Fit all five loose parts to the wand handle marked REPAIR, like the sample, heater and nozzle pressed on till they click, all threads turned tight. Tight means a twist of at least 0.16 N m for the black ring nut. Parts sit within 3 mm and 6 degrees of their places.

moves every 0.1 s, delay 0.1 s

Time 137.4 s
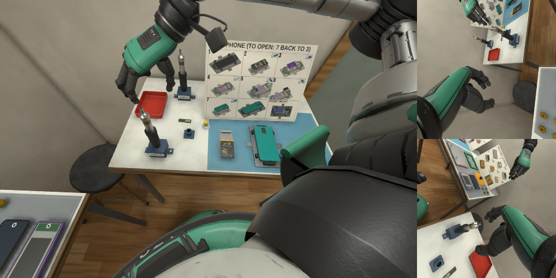C556 R472559324483597517414494449070t515504624i524589625m506589625r490541565l478539559e583517322 L381545278471591531429501430033t515477624i524430625m506429625r490460566l479461559e387528170 E468551

R551512522508505503500
R551512521508505502500
R548512520507505501500
R538508516506504501500
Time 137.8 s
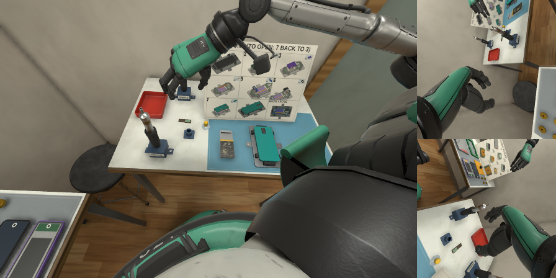C556 R492563333479593531411495454070t515504624i524589625m506589625r490541566l478539559e602525308 L381546278471591531429501430033t515477624i524430625m506429625r490460566l479461559e387528170 E468551

R526506511503503500500
R513503506
hold
hold
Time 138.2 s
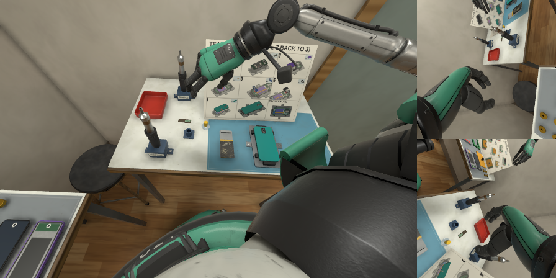C556 R504566338479590537409497458070t515504624i524589625m506589625r490541566l478539559e610529298 L381546278471591531429501430033t515477624i524430625m506429625r490460566l479461559e387528171 E468551

hold
hold
hold
hold
